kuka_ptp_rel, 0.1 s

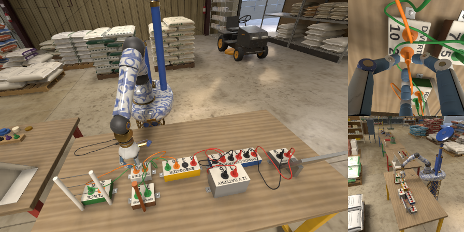R joints -9 44 -21 98 22 43 -2, 544 -53 91, -1 0 -100, 93 -36 -1, 25, tips 0 -21 146, 18 10 146, -18 10 146. Torso joints 577. Base. Camera 1035 107 714, -80 8 -60, 14 99 -6

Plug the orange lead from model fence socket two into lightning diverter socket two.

PTP_REL {A1 0.00, A2 0.09, A3 -0.01, A4 -0.29, A5 -0.03, A6 0.20, A7 0.08}
GRIP(16.8)
SET_thumb({thumb_x 0.0, thumb_y 2.5, thumb_z 0.0})
SET_index({index_x -2.0, index_y -1.1, index_z 0.0})
SET_middle({middle_x 2.0, middle_y -1.1, middle_z 0.0})
